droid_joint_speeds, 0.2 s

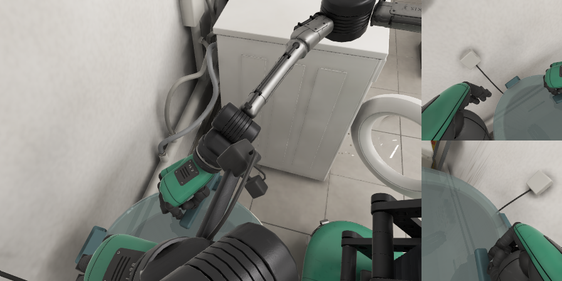R joints 97 17 -98 87 63 -43 38, 561 115 912, 10 10 -99, 71 69 14, 0, tips 21 44 80, 16 54 126, 6 44 74, -10 40 66, -22 39 60. L joints 74 59 -35 113 64 -98 38, 515 268 1101, 0 0 -100, -100 0 0, 96, tips 15 12 123, 21 -106 124, 4 -106 125, -12 -107 122, -28 -104 102. Torso joints 232. Camera 398 309 1475, 24 -54 -81, -95 -30 -7

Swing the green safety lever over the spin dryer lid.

[0.01, -0.02, 0.03, -0.12, 0.12, 0.02, -0.15, 1.00, 0.000, 0.000, 0.000, 0.000, 0.000, 0.000, 0.000, 0.000, 0.000, 0.000, 0.000, 0.000, 0.000, 0.000, 0.000, 0.00, -0.01, 0.00, -0.01, 0.00, 0.00, -0.01, 0.00, 0.000, 0.000, 0.000, 0.000, 0.000, 0.000, 0.000, 0.000, 0.000, 0.000, 0.000, 0.000, 0.000, 0.000, 0.000, 0.000]
